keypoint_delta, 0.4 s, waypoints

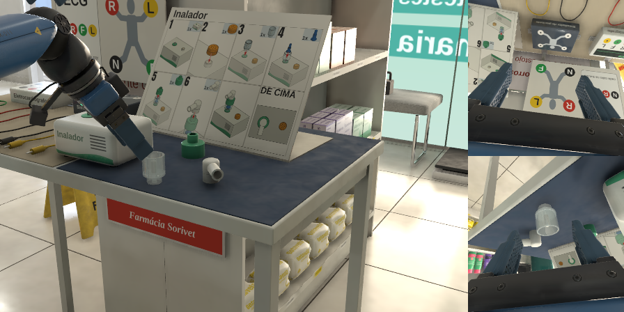R -166 271 872, 48 83 29, -49 -2 87, 73. L -398 54 1207, 36 82 45, -79 0 61, 94. Camera 349, 0 32 95, 100 0 0

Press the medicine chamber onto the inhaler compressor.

R499506496507495509495500502 L500500500
